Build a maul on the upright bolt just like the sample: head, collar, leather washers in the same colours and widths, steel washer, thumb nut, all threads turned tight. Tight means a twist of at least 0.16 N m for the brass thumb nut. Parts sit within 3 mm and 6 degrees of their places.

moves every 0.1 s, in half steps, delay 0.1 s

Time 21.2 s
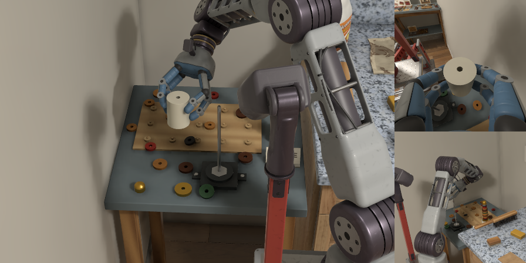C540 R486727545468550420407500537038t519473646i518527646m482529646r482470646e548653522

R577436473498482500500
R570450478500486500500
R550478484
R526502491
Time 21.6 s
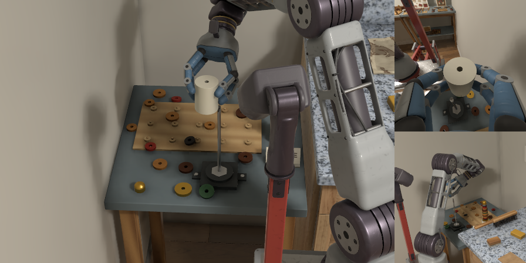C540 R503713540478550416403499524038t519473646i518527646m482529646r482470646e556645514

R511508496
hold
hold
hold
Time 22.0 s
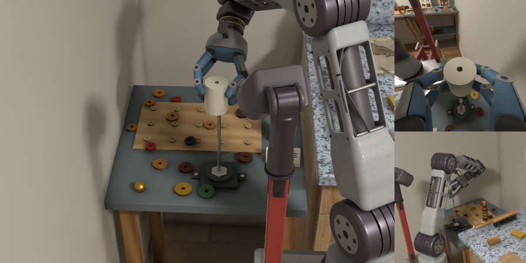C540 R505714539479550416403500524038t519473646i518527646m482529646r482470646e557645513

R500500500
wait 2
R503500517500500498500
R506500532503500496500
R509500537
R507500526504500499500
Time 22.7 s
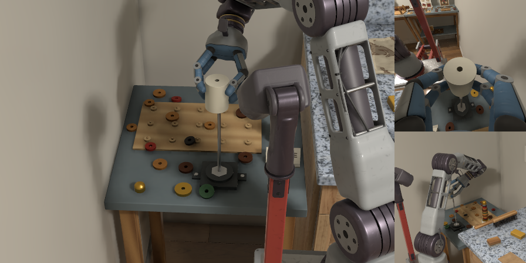C540 R506714543480551417403501524038t519473646i518527646m482529646r482470646e556646516

R503508517502500498500
R501510506
R500514502
R500512498
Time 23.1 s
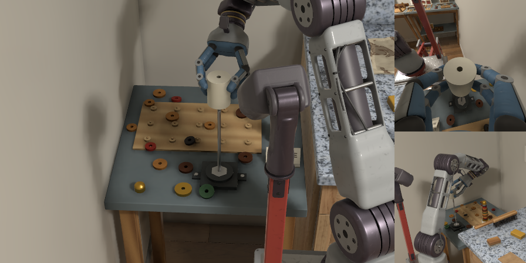C540 R507716546480552417403501524038t519473646i518527646m482529646r482470646e556648518

R500514500
R500514500
R500520500
R500524500
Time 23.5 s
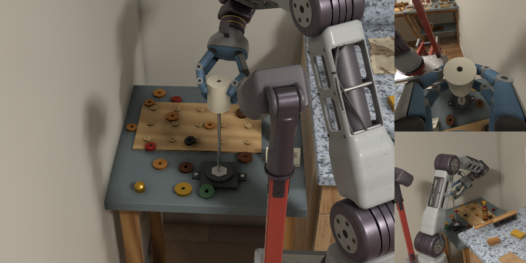C540 R507718546480552417403501524038t519473646i518527646m482529646r482470646e555648519

R500536500
R500548500
R500566500
R500580500
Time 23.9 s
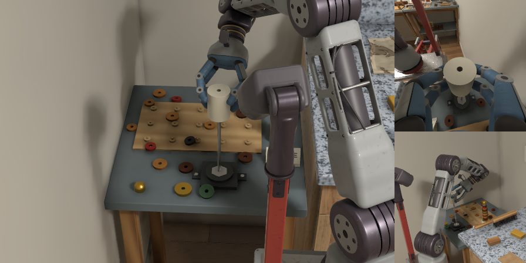C540 R507727546480552417403501524038t519473646i518527646m482529646r482470646e554651522

R500590500
R500590500
R500590502
R500588502
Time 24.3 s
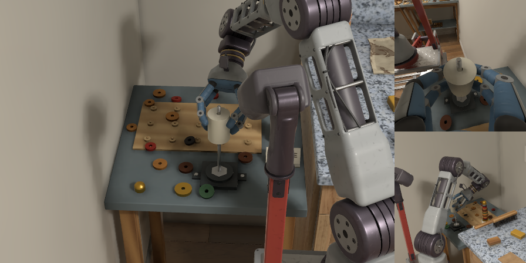C540 R507745545480552417403501524038t519473646i518527646m482528646r482470646e551657529

R502590500i500478493m500476493r500527491
R502586500
R500566500
R500540500
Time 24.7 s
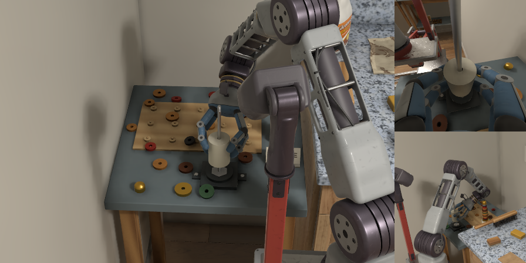C540 R507763546480552417403501524038t519473646i518527646m482528646r482470646e547665537

R500520500
R500512502
hold
hold
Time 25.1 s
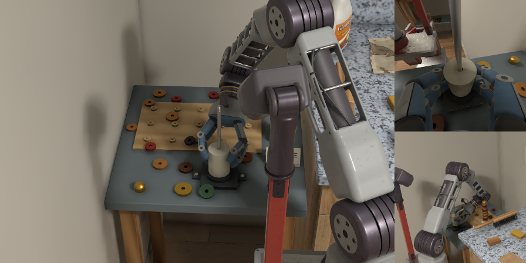C540 R507767546480552417403501524038t519473646i518527646m482528646r482470646e547666538

hold
Rt500512497i500481495m500480495r500523493
Rt500498503i500496502m500495502r500508501
Rt500476506i500521506m500519506r500482505
Rt500462503i500541502m500540502r500462502
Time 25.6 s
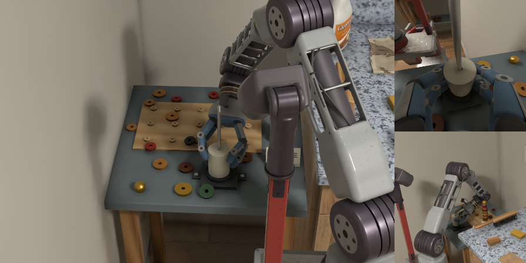C540 R507767546480553417403501524041t519471647i518528647m482529647r482469647e547666538

Rt500461498i500539499m500538499r500463499
Rt500474495i500528496m500528496r500474496
Ri500515496m500514496r500486496
Ri500508498
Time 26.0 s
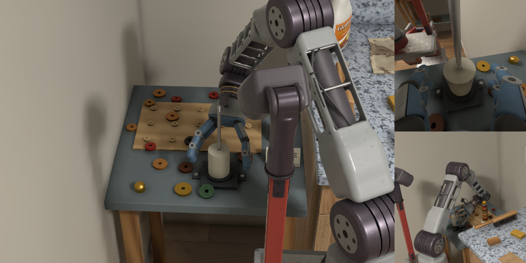C540 R507767546480553417403501524123t519429647i518568648m482569648r482432648e547666538

Rt500499500
Rt500499500
Rt500505500i500498500m500499500r500502500
R500494502506494499500t500510500i500495500m500495500r500505500
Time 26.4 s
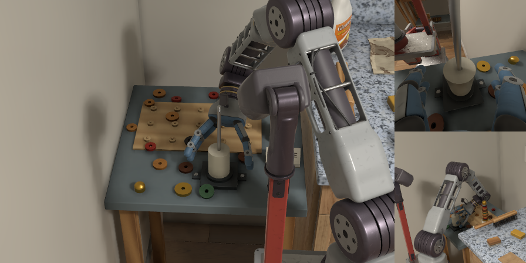C540 R507767546480553417403501524126t519427647i518574647m482573647r482427647e547666538

R499486506513490497500t500512500i500492500m500492500r500509500
R496470511523482497500t500510500i500490500m500490500r500510500
R497460516527478496500t500507500i500489500m500489500r500511500
R494450519531476496500t500505500i500490500m500489500r500511500
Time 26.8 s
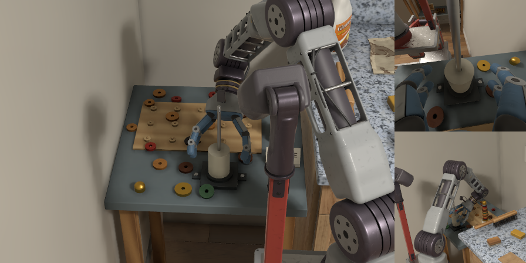C540 R506762548490564424401501513105t519441647i518562647m482562647r482438647e546661532

R494450521531476498500t500504500i500490500m500489500r500511500
R492448521529474500500t500504500i500490500m500489500r500511500
R490450520527474499500t500505500i500490500m500489500r500511500
R488450520527474499500t500507499i500490498m500489496r500511495
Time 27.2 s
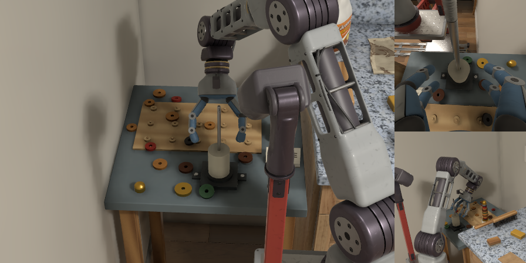C540 R505753553503578438400501496088t519446647i518550647m482549647r482451647e545654523

R486450518526476501500t500508500i500490494m500489492r500511491
R484450517522476503500t500508499i500489490m500489487r500511487
R481452514520476504500t500508496i500489487m500494491r500504493
R473456511518474504500t500508492i500496493m500496493r500504493
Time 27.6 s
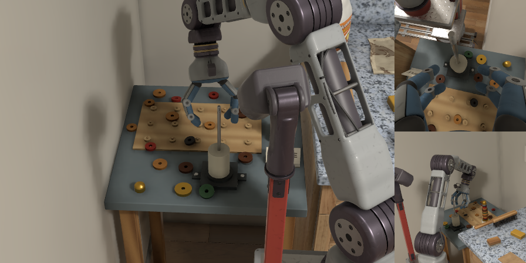C540 R502743557511587452402501479064t519456646i518536638m482535636r482465635e545650515

R465462503515474505500t500509489i500496493m500497495r500503495
R457478491511476504500t500506492
R457494479509476504500t500503495
R459514469507476504500t500502496m500500499
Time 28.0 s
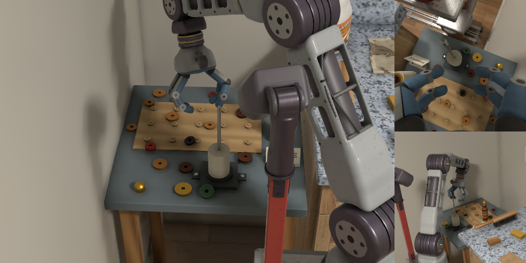C540 R495738555516592463408500462051t519465635i518532631m482532631r482468631e542648511

R465524464507476504500t500503496
R473534464504476503500t500503501i500496499m500496499r500504499
R477536463502474500500t500500501i500500499m500501500r500499500
R483542464498474500500t500501500i500499500m500499500r500501500
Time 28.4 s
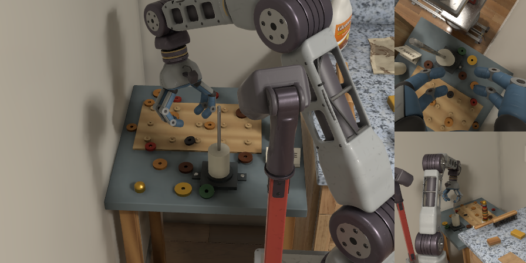C540 R489744548520593469416500446047t519467634i518530630m482530630r482470630e538648507

R485542462498476500500t500500497i500502500m500502500r500498500
R489544465496476497500t500501497m500501500r500499500
R491542465495476497500
R495544466493476494500
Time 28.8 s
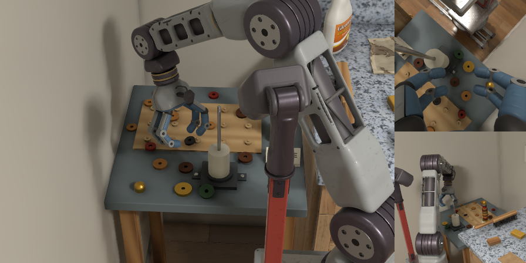C540 R486753541527592471426500432048t518468631i518532630m482532630r482468630e533650505

R499544467493476494500
R501546467493476492500
R505546468493476492500
R508542471495480493500
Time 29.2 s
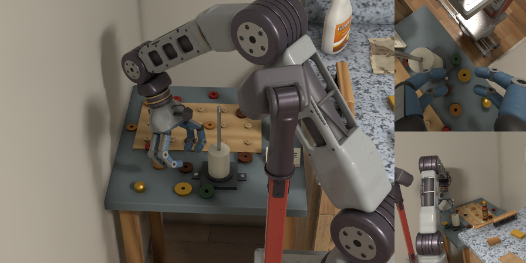C540 R487762534536589472439500421048t518468631i518532630m482532630r482468630e527653505

R509534475497486495500
R510526482498492498500
R506516489
hold
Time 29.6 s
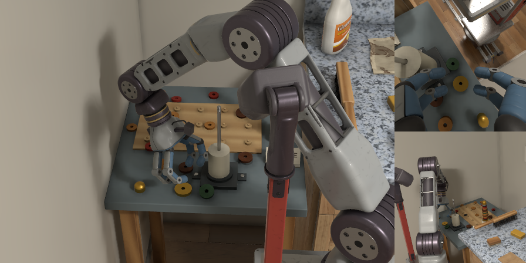C540 R489767530540588473445500417048t518468631i518532630m482532630r482468630e525654504

R500502500
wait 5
R500514500
R502530500
R502544500
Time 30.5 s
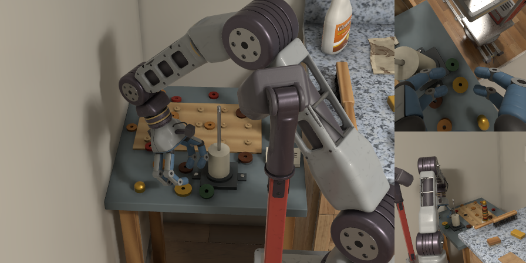C540 R489769530540588473444500417048t518468631i518532630m482532630r482468630e524655505

R502546500
R500542500
R500530500t500501500i500498500m500498500r500501500
R500520500500500500500t500504500i500495500m500495500r500505500
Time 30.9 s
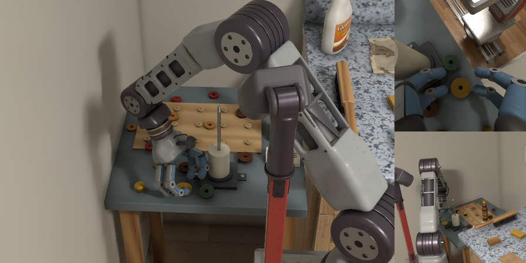C540 R489778531540588473444500417048t518468631i518532630m482532630r482468630e521659508

R500514500t500508500i500491500m500492500r500508500
Rt500510500i500489500m500489500r500511500
Rt500511500i500488500m500488500r500512500
Rt500509500i500490500m500501500r500499500
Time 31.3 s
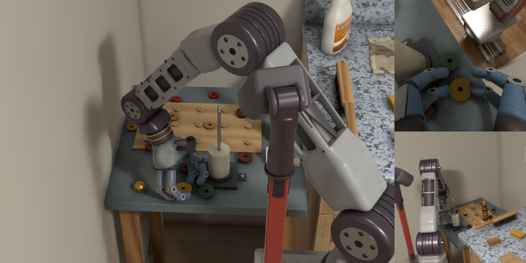C540 R489780530540587473444500417033t518475631i518524630m482526631r482474631e520660508

Rt500506500i500495500
Rt500494499i500500499m500496498r500504498
Rt500494499i500498499m500492498r500508498
Rt500497498i500495497m500489497r500511497
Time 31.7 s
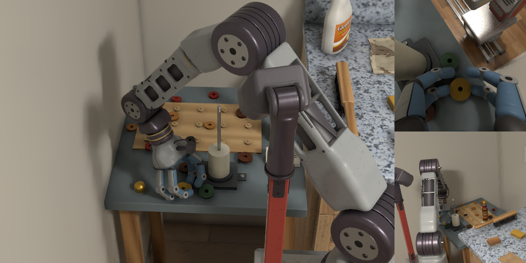C540 R489780531540588473444500417020t518480630i518516630m482526631r482474631e520660508

hold
Rm500490497
hold
hold
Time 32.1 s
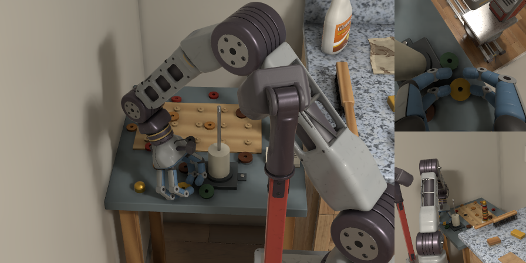C540 R489780531540588473444500417016t518480629i518511627m482525631r482475631e520660508

hold
R500500500
R500496500
R500488500
R500478500r500510496
R500470500
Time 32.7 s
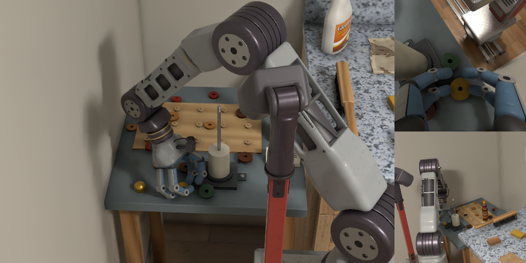C540 R489778531540588473444500417016t518480629i518511627m482523631r482476631e521659507

R500464500498508500500
R498460498498516498500
R498454498498526498500
R496448497498532498500
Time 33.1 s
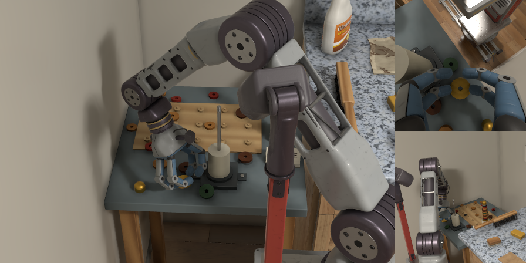C540 R489770530538587469436500423015t518480629i518511627m482524631r482476631e524656506

R498444500496536497500
R498444498496536497500
R498444498495538497500
R498444498495538497500
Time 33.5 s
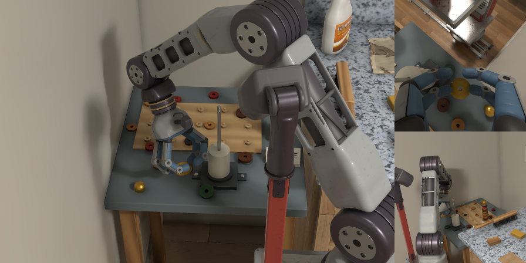C540 R488758529530586458419500441015t518480629i518511627m482524631r482476631e530652506

R498444500496538497500
R500444498496536499500
R502444500496536499500
R502446500494536499500
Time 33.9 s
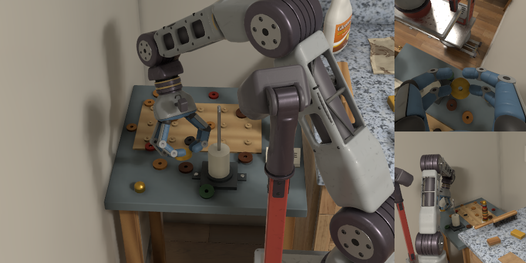C540 R488747529519584449407500464015t518480629i518511627m482524631r482476631e537648505

R504446501494538499500
R506446501496538499500
R510446502496538499500
R512448502496536499500
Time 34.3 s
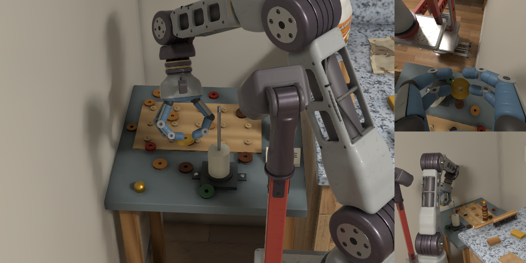C540 R488736529505582443400500490015t518480629i518511627m482524631r482476631e544644503

R518450504496530499500
R522450503496520499500
R530454504498510500500
R534460505
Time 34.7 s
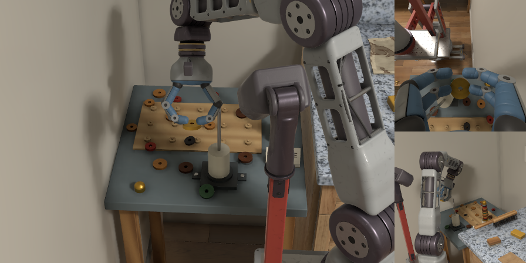C540 R492727529497581441400500506015t518480629i518511627m482524631r482476631e550641500

R542466505
R545476507500500500500
R547484508
R542494507
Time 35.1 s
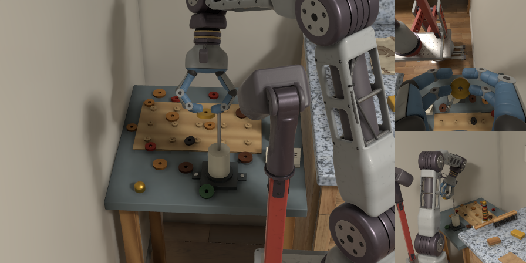C540 R501721531496581441400500507015t518480629i518511627m482524631r482476631e557638496

R530498504
R518500502
R510500502
R504500501
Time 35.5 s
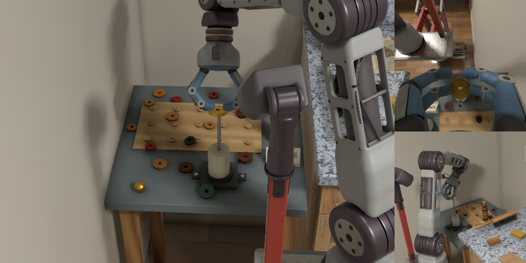C540 R506721532496581441400500506015t518480629i518511627m482524631r482476631e559637495

hold
hold
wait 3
R500500520502500500500
R502500539504500501500
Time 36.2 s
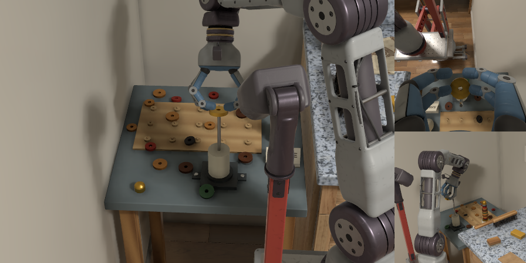C540 R506721533496581442400500506015t518480629i518511627m482524631r482476631e559637496

R503500546504500499500
R501500535504500499500
R500498520
hold
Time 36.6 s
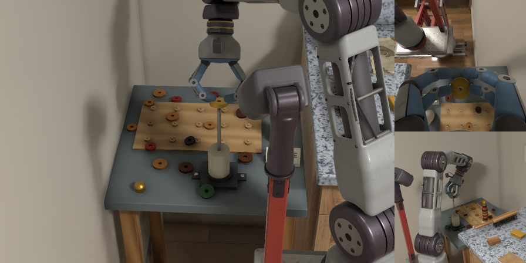C540 R506721540497583444400500506015t518480629i518511627m482524631r482476631e557639500

R500502500
R500508500
R500512500
R500516500
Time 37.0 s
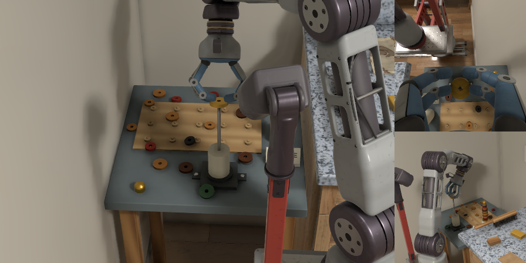C540 R506722540496583444400500506015t518480629i518511627m482524631r482476631e557639500

R500520500498500500500
R500524502494500501500
R501534504487500501500
R501548506481500502500
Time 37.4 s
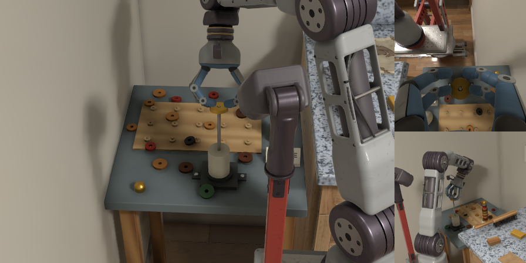C540 R506726540496581442400500506015t518480629i518511627m482524631r482476631e556640502

R500568510473500503500
R500582512467500501500
R501592513465500503500
R500590508469500502500
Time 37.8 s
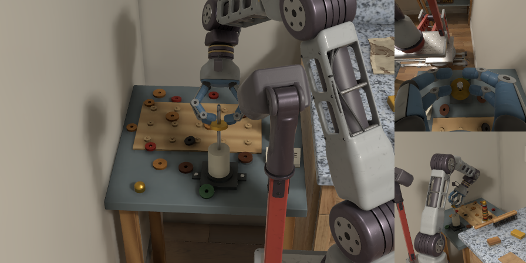C540 R506742542495566425400500506015t518480629i518511627m482524631r482476631e549651520

R501570506481500502500
R500544502
R500520500500500500500t500497501i500505502m500495498r500505498
R500512500t500492502i500514503m500502499r500498499
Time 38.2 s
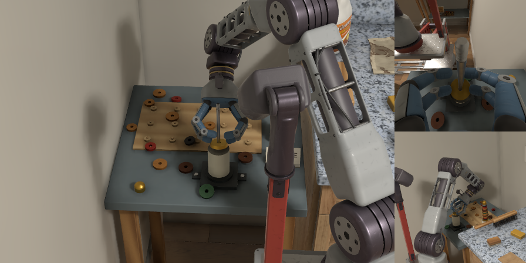C540 R506752542495559419400499506015t518480629i518511627m482524631r482476631e546657527

Rt500489502i500519503m500507500r500493500
Ri500516502m500509500r500492500
Rm500507500
Rr500497500
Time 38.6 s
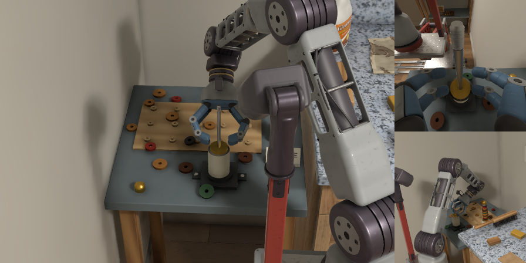C540 R506753543495559419400500506044t518469631i518529631m482530631r482470631e546658528

Rm500501500
hold
hold
R500494500
R500486502
